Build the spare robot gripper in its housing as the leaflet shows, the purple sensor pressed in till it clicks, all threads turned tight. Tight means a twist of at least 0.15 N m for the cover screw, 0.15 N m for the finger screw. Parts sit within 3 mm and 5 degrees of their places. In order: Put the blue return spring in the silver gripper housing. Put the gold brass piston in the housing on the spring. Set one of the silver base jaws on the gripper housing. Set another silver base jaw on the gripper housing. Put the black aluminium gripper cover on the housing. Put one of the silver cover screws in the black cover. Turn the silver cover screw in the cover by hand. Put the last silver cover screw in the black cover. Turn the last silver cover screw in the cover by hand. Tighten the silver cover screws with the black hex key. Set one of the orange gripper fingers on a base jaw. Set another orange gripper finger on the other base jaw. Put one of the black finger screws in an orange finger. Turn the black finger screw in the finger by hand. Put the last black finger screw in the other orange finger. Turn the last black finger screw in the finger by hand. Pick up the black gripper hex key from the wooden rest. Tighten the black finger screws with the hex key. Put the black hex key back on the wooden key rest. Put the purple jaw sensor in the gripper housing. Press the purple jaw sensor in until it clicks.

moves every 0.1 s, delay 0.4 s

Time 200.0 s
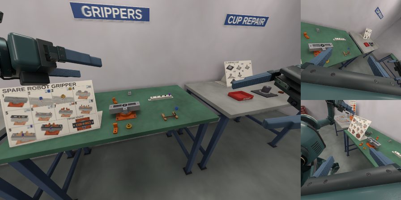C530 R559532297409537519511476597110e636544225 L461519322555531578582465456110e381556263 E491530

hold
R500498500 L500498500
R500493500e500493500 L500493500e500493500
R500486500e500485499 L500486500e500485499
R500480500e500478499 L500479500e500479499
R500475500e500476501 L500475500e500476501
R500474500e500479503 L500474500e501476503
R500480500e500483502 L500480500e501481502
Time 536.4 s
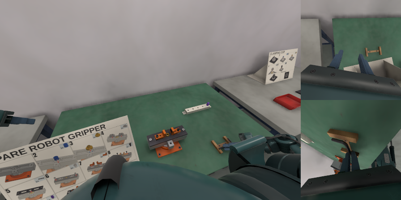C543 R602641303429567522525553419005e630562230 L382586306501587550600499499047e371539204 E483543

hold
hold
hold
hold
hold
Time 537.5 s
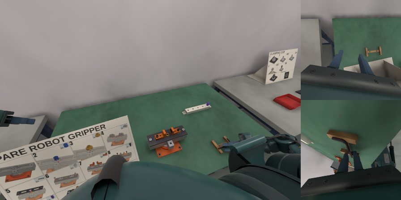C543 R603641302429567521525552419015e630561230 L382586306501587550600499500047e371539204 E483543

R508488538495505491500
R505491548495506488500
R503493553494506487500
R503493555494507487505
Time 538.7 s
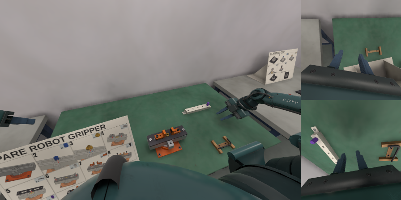C543 R613628350467593514523522405034e629544278 L382586306501587550600499500047e371539204 E483543

R503504534495506489500
R503508522496505491500
R502510511497503493500
R501509504498501496500
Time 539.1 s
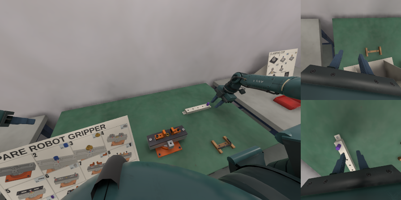C543 R615626372487599506516508402034e613544303 L382586306501587550600499500047e371539204 E483543

R501506501
hold
R501500500
hold
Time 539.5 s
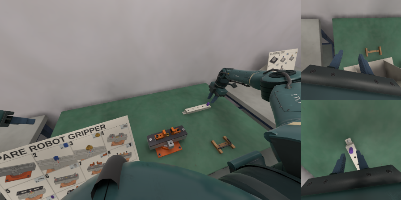C543 R616628381498600501511501401034e604548311 L382586306501587550600499500047e371539204 E483543

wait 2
R499502500
R498505499500501499500
R497508499
R498511498
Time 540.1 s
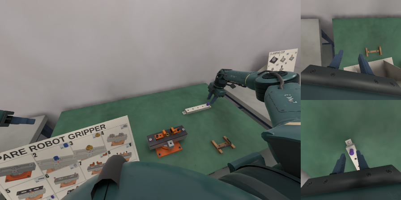C543 R616630381499600501511501401034e602549312 L382586306501587550600499499047e371539204 E483543

R498512499
R498512499
R499509500499500500500
R499506500
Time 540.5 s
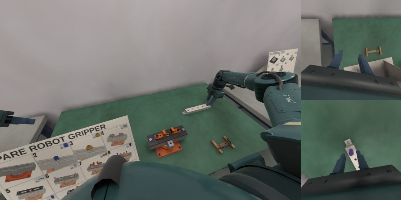C543 R615633381500600500510500401034e602550312 L382586306501587550600499499047e371539204 E483543

hold
hold
R501500500500500500466
hold
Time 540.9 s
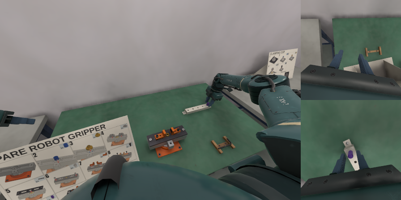C543 R614637380500600499510499401034e599553313 L382586306501587550600499500047e371539204 E483543

hold
hold
hold
hold
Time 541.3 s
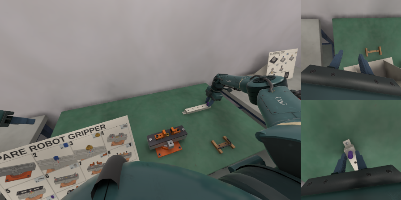C543 R615637381500600500510500401024e599553313 L382586306501587550600499500047e371539204 E483543

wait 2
R500496500
R500490500
R500483499501499500500
R499478497500497500500
R498475493500494500500
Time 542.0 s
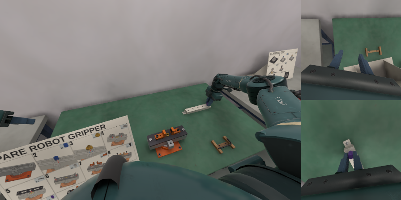C543 R615637380500600500510499401015e599553313 L382586306501587550600499500047e371539204 E483543

R496476488500490500500
R494478483500485500500
R493481480500482500500
R493482479500482500500
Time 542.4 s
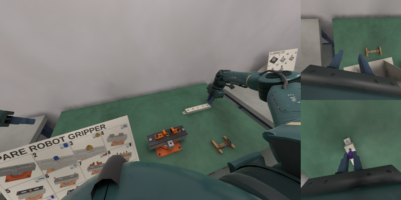C543 R614628379500600500515500401015e605546310 L382586306501587550600499500047e371539204 E483543

R492483479499482500500
R492483479499481500500
R493483479499481500500
R493483478500481500500
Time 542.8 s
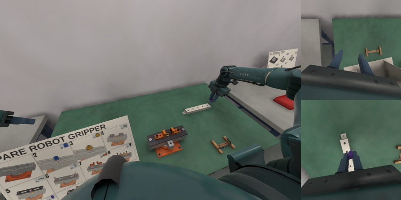C543 R611619371500600501538500408015e616540301 L382586306501587550600499499047e371539204 E483543

R492483478500481500500
R492483479500481500500
R493483479499481500500
R493484478499481500500
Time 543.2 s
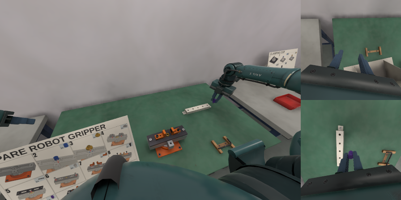C543 R607612361500600500563500422015e623538291 L382586306501587550600499499047e371539204 E483543

R492484478499481500500
R491486479500481500500
R488488479500481500500
R486491480499481500500
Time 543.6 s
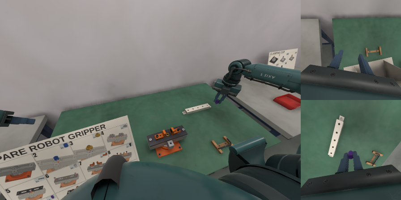C543 R604605352500600500583500444015e628540282 L382586306501587550600499499047e371539204 E483543

R484495480499482500500
R481498480499482500500
R480500480500481500500
R479500480500481500500
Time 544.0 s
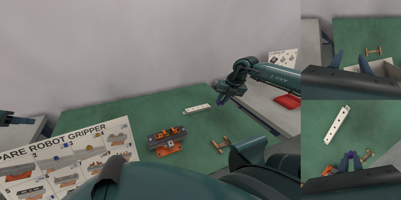C543 R599600343500600500595500470015e630543276 L382586306501587550600499499047e371539204 E483543

R479500480499481500500
R479500481499481500500
R479501481500481500500
R479500481500481500500
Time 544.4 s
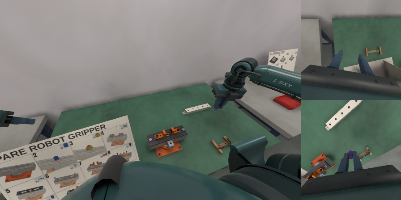C543 R590599334500600501600500497015e631544272 L382586306501587550600499500047e371539204 E483543

R480500480499481500500
R480500480499481500500
R479500481500481501500
R478501481500481501500
